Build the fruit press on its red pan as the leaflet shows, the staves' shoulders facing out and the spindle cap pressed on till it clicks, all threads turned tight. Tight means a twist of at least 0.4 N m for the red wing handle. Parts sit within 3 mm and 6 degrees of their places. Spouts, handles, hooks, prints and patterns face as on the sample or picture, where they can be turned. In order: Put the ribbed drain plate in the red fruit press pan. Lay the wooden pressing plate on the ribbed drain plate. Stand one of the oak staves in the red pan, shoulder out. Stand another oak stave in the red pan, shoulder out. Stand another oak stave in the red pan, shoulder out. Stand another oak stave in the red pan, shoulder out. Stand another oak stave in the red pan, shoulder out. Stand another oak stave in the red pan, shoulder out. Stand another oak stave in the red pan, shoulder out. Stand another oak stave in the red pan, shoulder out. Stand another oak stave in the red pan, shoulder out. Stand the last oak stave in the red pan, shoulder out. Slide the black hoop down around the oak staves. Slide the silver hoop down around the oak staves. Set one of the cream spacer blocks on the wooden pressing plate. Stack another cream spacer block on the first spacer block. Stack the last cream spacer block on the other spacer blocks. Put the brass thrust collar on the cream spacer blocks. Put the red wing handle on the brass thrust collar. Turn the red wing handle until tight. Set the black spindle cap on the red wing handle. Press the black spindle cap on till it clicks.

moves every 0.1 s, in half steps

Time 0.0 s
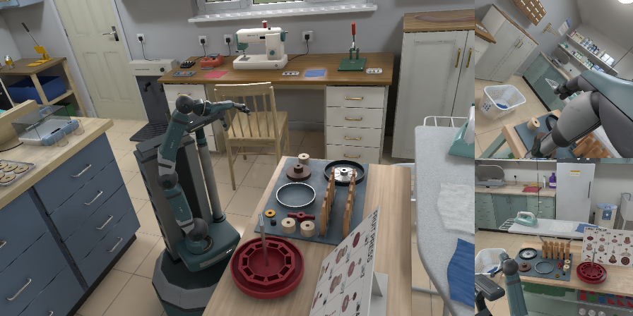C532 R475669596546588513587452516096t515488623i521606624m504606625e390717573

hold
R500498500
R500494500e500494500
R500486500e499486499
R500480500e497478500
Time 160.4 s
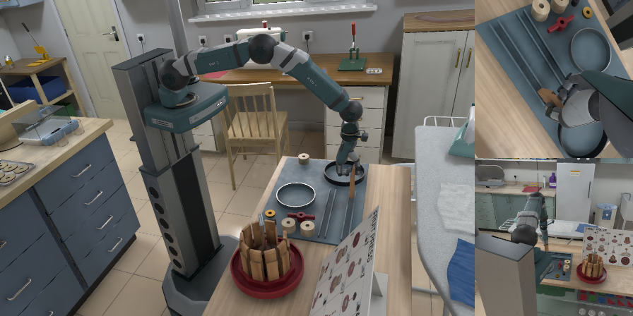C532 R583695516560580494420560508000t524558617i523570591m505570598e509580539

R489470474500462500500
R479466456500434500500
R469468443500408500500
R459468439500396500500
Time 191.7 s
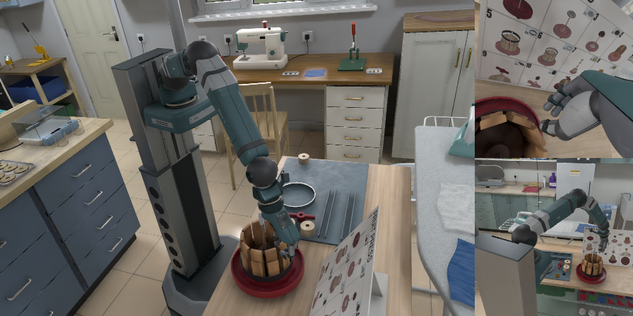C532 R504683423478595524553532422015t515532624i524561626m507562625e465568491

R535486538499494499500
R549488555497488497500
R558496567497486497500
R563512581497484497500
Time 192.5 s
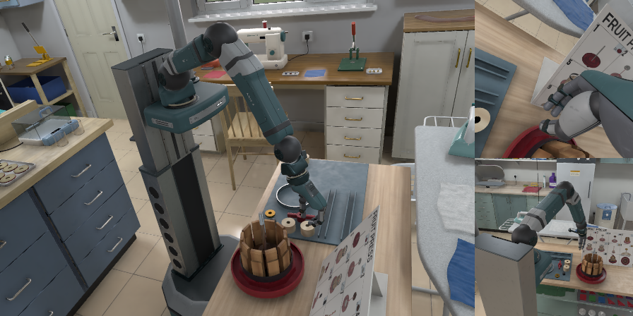C532 R529689457478596515571526434015t515532624i524562626m507562625e479561504

R553540611497482494500
R549540612499482496500
R545540613499480496500
R538540615497480494500
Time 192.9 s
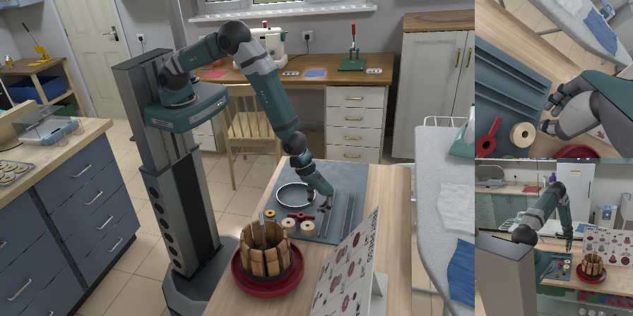C532 R538697480480597510581522445015t515532624i524562626m507562625e488562513

R532540618497482494500
R526540620500480494500
R522540619500480494500
R514542616500480494500
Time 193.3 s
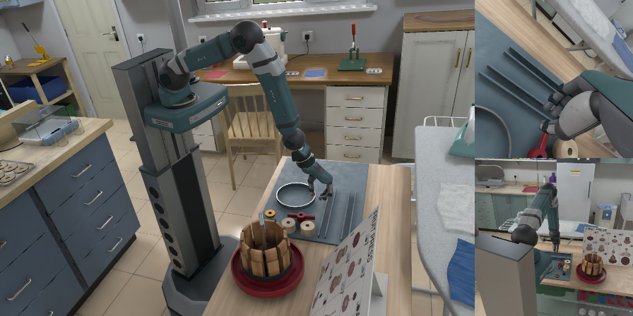C532 R543706505483598506589518457015t515532624i524562626m507562625e497566523

R509538609500482494500
R504530589500486494500
R501522564500490497500
R500512534501494499500
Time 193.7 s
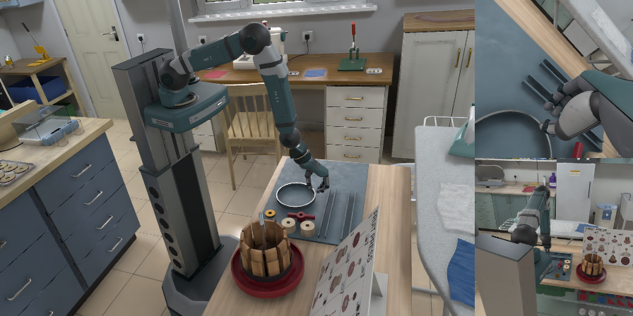C532 R544712520485599504593516466015t515532624i524562626m507562625e503570532

hold
hold
R500498500500500500500
R500502500
R501518501
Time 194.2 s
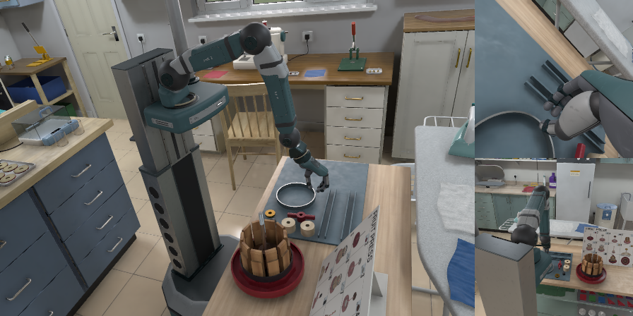C532 R544712521485599504593515467015t515532624i524562626m507562625e504570533

R501532501
R500540500
R500538500
R500532500
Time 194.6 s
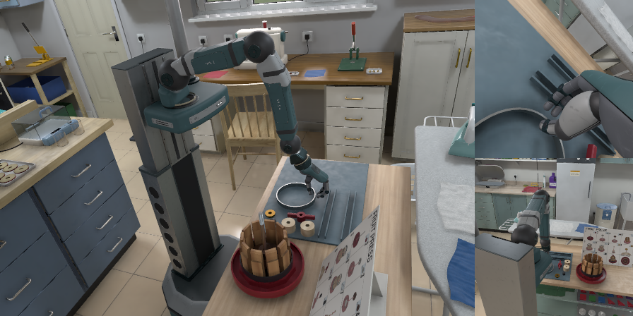C532 R544720522485599504593516467015t515532624i524562626m507562625e506578532

R500524500
R500514500
hold
hold
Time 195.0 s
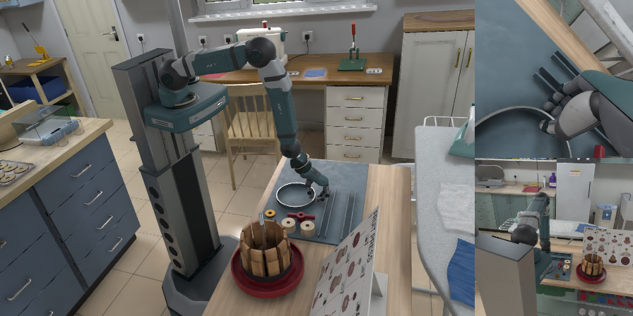C532 R544723522485599504593515467015t515532624i524561625m507562625e506581532

Rt500505500i500495500m500496501
hold
Rt500505500i500494500m500495500
Rt500505500i500494500m500494500
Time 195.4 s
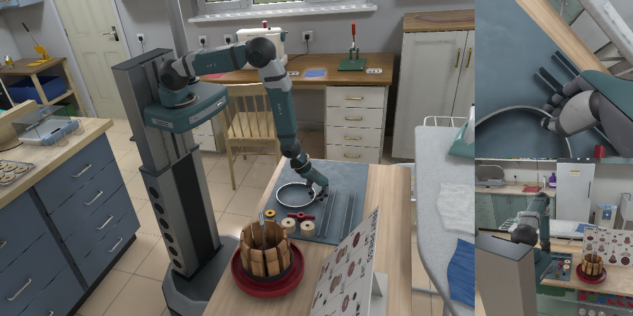C532 R544723522485599504593515467006t515536624i524557626m507558626e506581532

Rt500505500i500494500m500494500
Rt500505500m500494500
Rt500502499i499498499m500498499
Rt501508497i498496498m499497498
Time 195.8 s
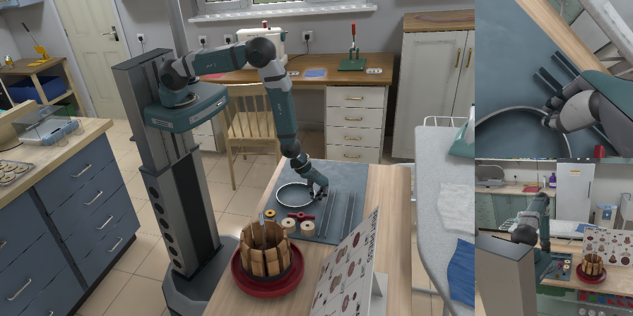C532 R544723522485599504593515467000t515539625i524552626m507553626e506581532

Rt501514494i498494497m499495496
Rt502515494i498493497m499494496
Ri498492497m500493496
R500496500500500503500
R501484499506500514500
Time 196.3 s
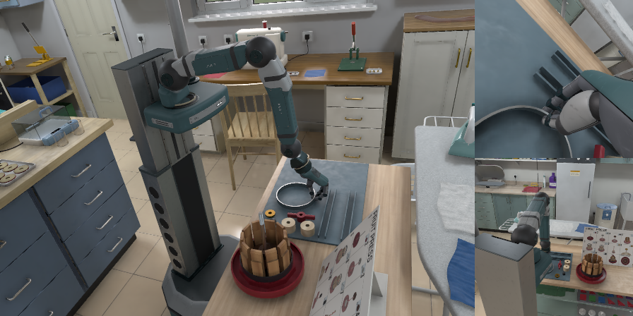C532 R544723522483598505593518467000t515540624i524552625m507552625e506581532

R504468499510500527500m499494497
R504458499511500528500
R504450493508500525500
R503442469506506517500
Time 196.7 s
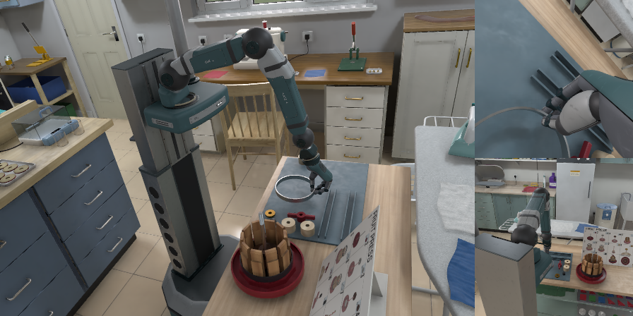C532 R544713521465593512587537468000t515539624i524551625m507552625e505574532

R500432441503512508500
R493428414503516506500
R489426395501518504500
R485426388501520504500
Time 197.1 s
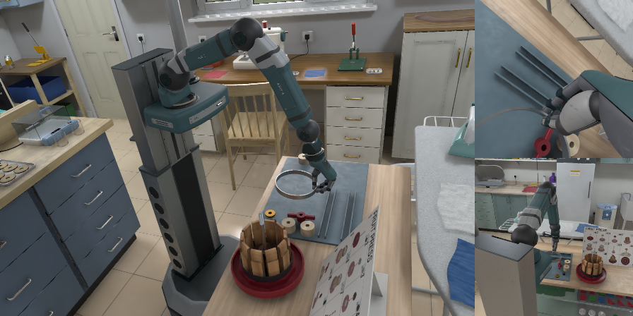C532 R543698502464592517582540458000t515539624i524551625m507552625e497564525

R479428385501522504500
R474428385501522504500
R469428387501520504500
R464430390501518504500t501516494i499494497
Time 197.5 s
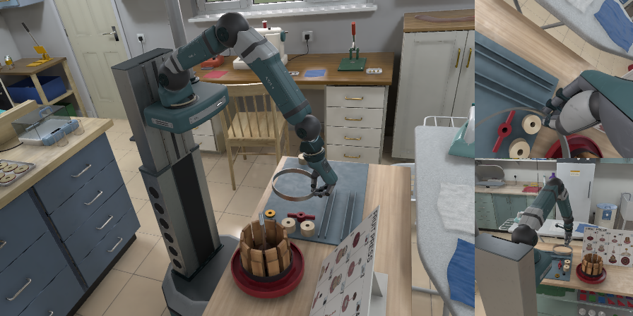C532 R538683478465590524573543447000t515539624i524551625m507552625e488558516

R458428389501520504500
R452430392504520504500
R447432392503520503500
R441438395503518503500
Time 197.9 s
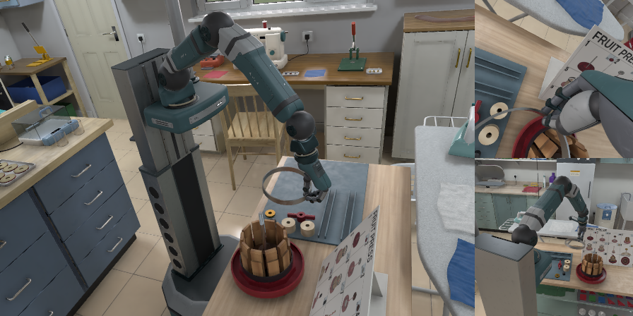C532 R527668456467589531563545437000t515540624i524551625m507553625e478554508

R437444399503518503500
R438462409503518503500
R441484418503516503500
R448512433503514503500
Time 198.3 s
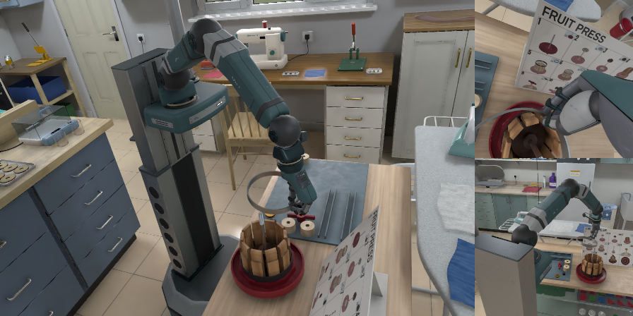C532 R515661437470588537554548431000t515540624i524551625m507553625e470556500

R455536443501510501500
R452562446501510501500
R449580446501512501500
R465578462
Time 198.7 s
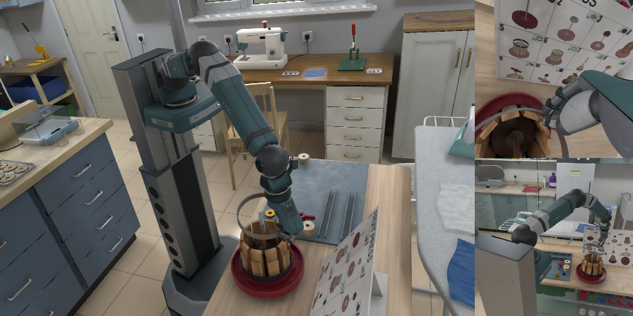C532 R505675426472587541547550427000t515540624i524551625m507553625e467568491

R483562483500504500500
R496532496t503515494i498495498
R500510500
hold
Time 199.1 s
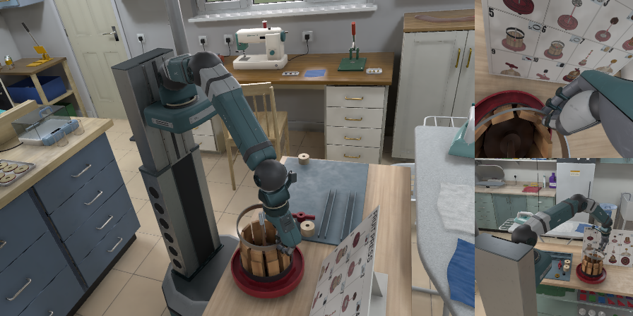C532 R504682425472587541547549427000t515540624i524551625m507553625e467575489

hold
R499502501496502499500
R499508501493504496500
R499510501493504496500
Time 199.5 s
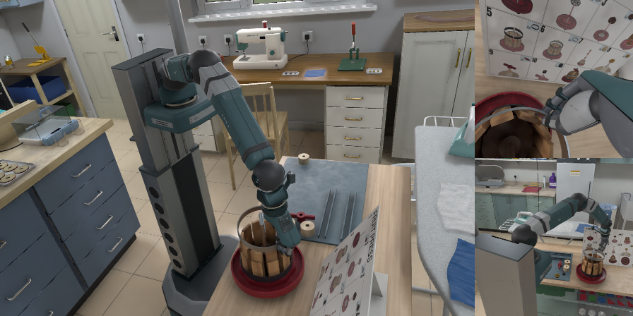C532 R504683425475589539546546424000t515540624i524551625m507553625e466574489

R499510499493504496500
R499510499494504497500
R499512501
R500514500499502499500
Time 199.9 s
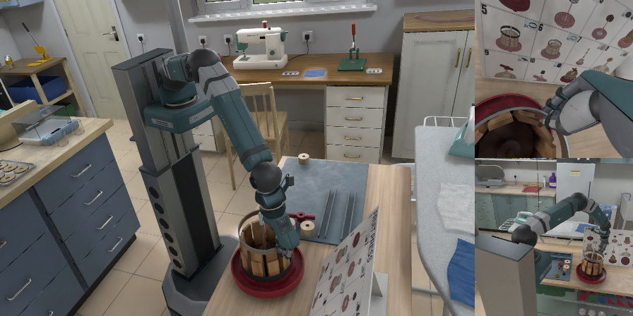C532 R504686424478591536545542422000t515540624i524551625m507553625e466573489

R500516500
R499514501500500500500
R497514503
R497512506
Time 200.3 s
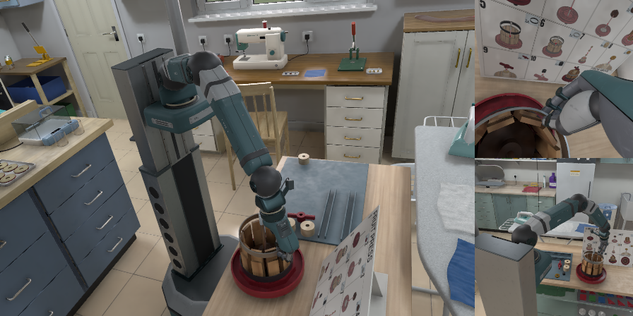C532 R504689425478591536545542421000t515540624i524551625m507553625e466575489

R496510507
R496506507496500499500
R497504506493500496500
R499502504490500496500
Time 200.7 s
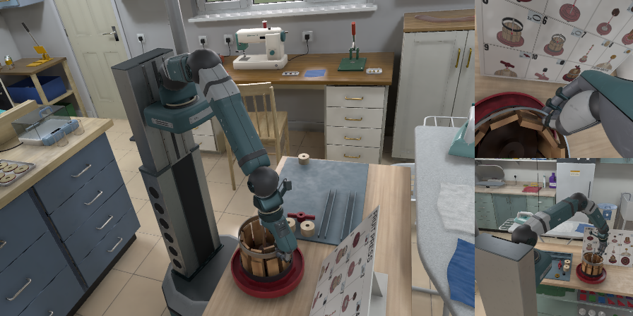C532 R503691426480592532546538420000t515540624i524551625m507553625e466573489

R499502501490500496500
R499502501490500496500
R499502501493500496500
R497500500494500497500
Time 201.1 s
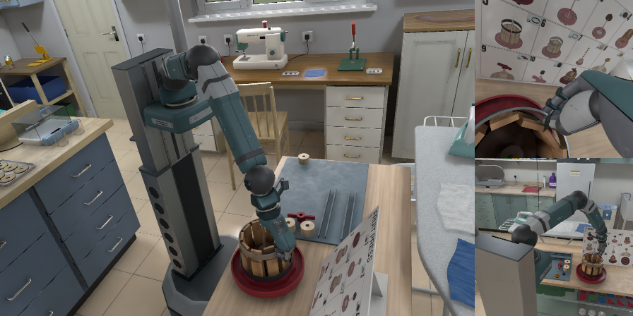C532 R503691426483595526547531418000t515540624i524551625m507553625e466571490

R497502497
R497504497500502500500
hold
R503502500
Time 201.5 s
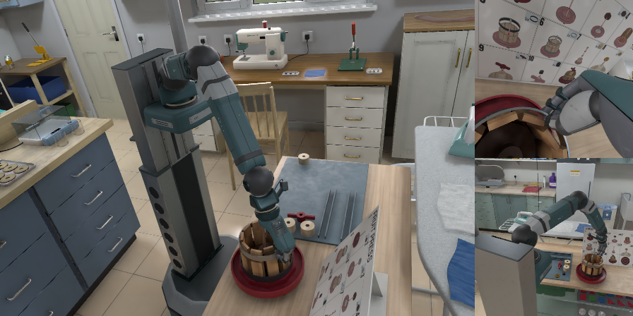C532 R503692425484595526547530417000t515540624i524551625m507553625e465571490

R504502501500498500500
R506502503
R506502506
R503502503
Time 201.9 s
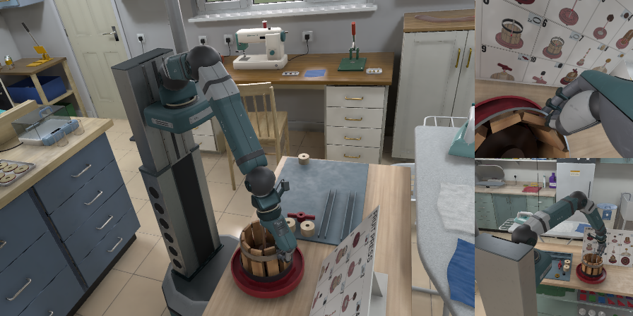C532 R504693426484595525548530417000t515540624i524551625m507553625e466571490

R497502500
R493502499
R494504500
R496506501
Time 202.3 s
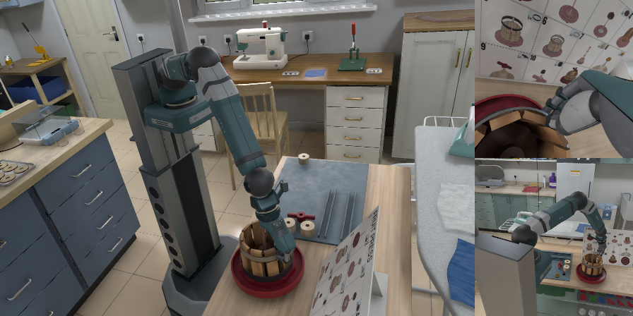C532 R503693426483595525548530417000t515540624i524551625m507553625e466572490

R499508501
hold
hold
Rt503516494i498495498m499493497
hold
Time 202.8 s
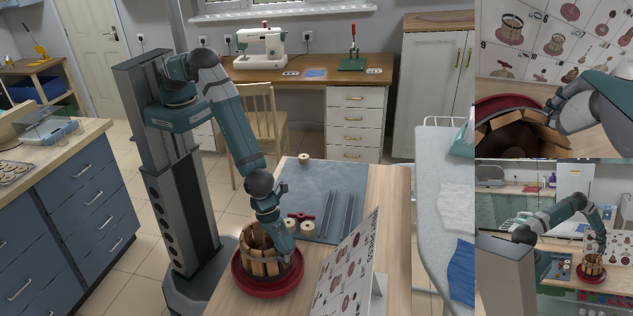C532 R503694426483595525548530417000t515540624i524551625m507553625e466572489

Rt503512496i499496499m499495498
R499500501t501504499i500498500m500498499
R499502501t500499500i500501500m500501500
R500502500t500497500i500503500m500503500
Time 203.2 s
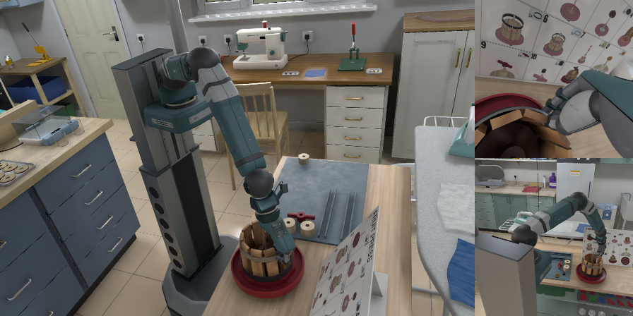C532 R503694426483595525548530417000t515539624i524552626m507553625e466572489

R501500499t500495500i501507500m500506500
R501500496t500493500i501510500m500508500
R501498496t500493500i500506500
R501496496t500496500
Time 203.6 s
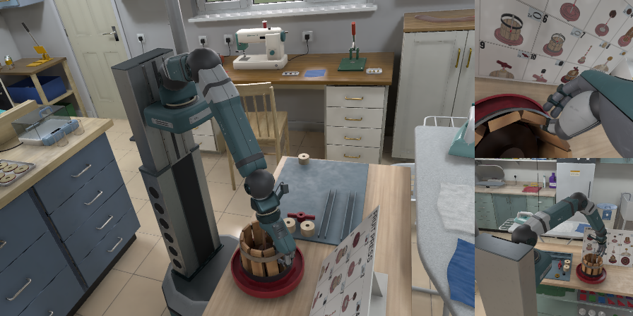C532 R503694425483595526547530417014t515532624i525561625m506561625e466573489

R503494494
R503486497
R503474497t500501500
R503464494
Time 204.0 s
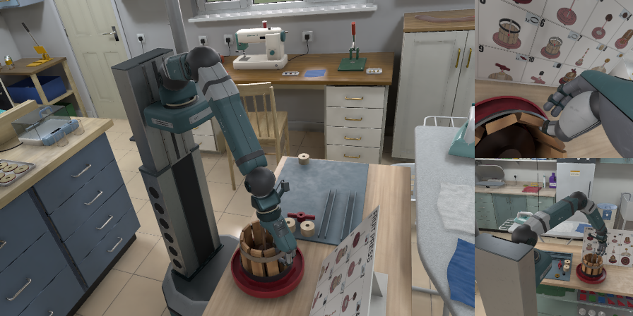C532 R503691425483595526547530417016t515531624i524561625m506562625e466571490

R503460494
R503464497
R501472499
R500484500
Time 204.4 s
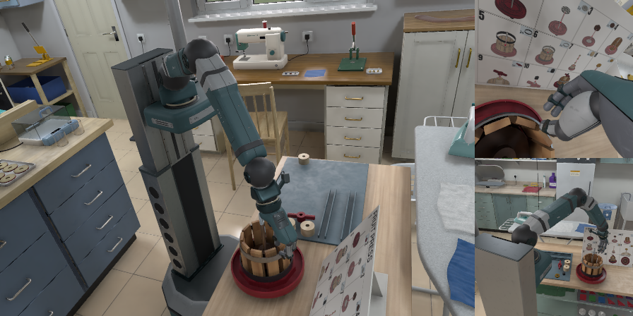C532 R504684424483595525548530417015t515532624i524561625m506562625e465567491

hold
hold
hold
Rt500499501i500503501m500499500
Rt500490502i499513503m499493496
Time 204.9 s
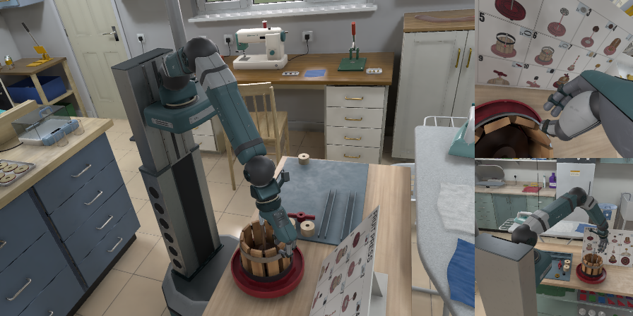C532 R504683424483595526548530417016t515531625i524563626m506561625e465566491

Rt500475502i497528502m499482476
Rt500464499i494536498m499484461
Rt500466497i495531496m501492462
Ri494518496m501500475
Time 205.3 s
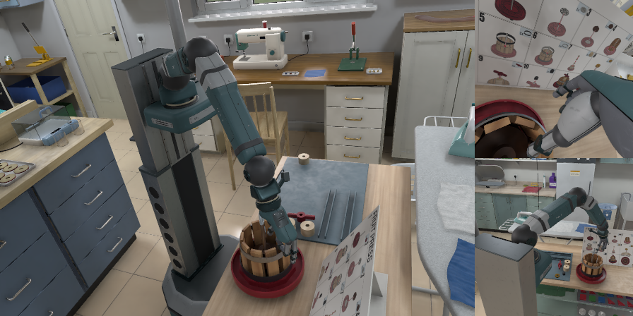C532 R504683424483595526547530417065t515493625i519602625m506544583e465566491

Rm501500488
Rm500499494
hold
R508500511497504497500t500516501i499489501m500500499
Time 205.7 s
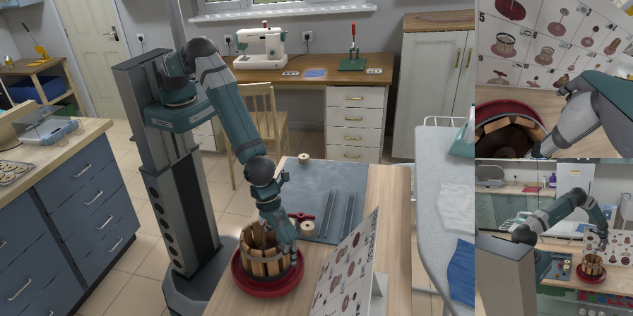C532 R504683424484595525547530417071t515488623i515605624m506543574e465566491

R521500533494508491500
R535500561492514486500t500514501i500487501
R546504589489518477500t500511500i500487500
R553516605489522472500t500506500i500488500
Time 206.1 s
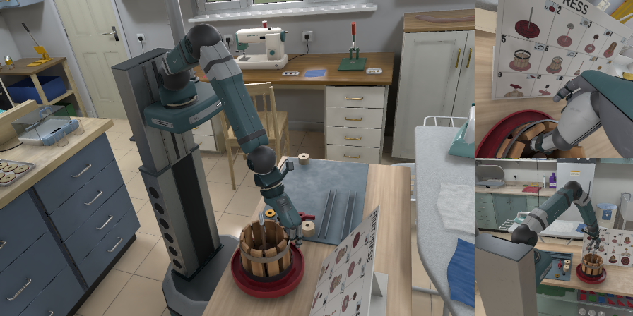C532 R513684439499598520541518411043t515508625i515587625m506544574e468559497

R550534613490522467500t500505500i500495500
R543554612493520465500t500504500i500496500
R535570603495518466500t501513499i501488499m500500497
R528580596499516467500t500503500i500495500m500500499
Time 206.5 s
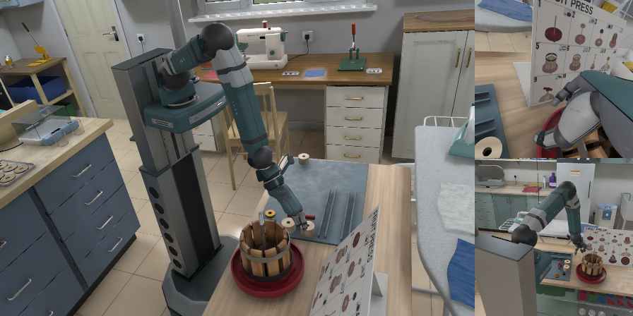C532 R522696461526596513530505405029t515517624i515576625m506544573e476560502

R522582593499514467500t500498500i500503500m500500501
R515570584500510472500
R510552564500508477500i500504500m500500501
R505532540501506484500
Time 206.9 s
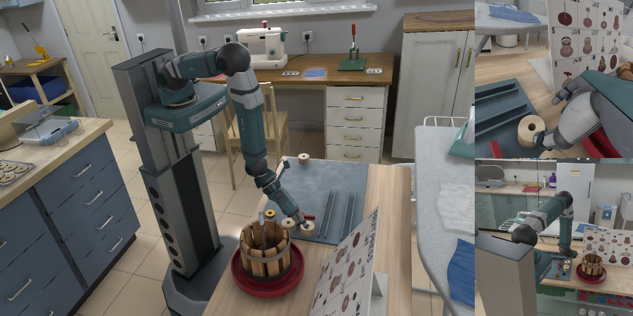C532 R525709475543590511524500403036t515512625i515582625m506544575e486575503

hold
R501502504
hold
hold
R511514503500498500500
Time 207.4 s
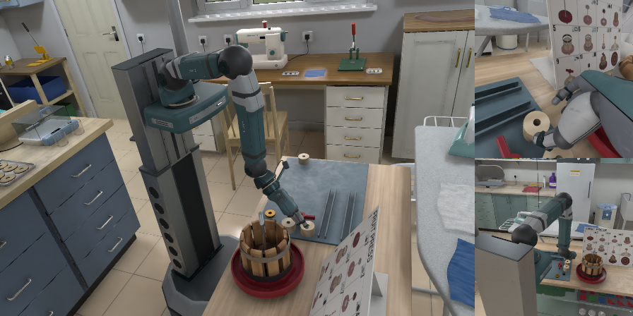C532 R525711478546588511523500403036t515512625i515582625m506544574e487578503

R521530504500496500500
R521536504499494501500
R517532503
R510526501500498500500
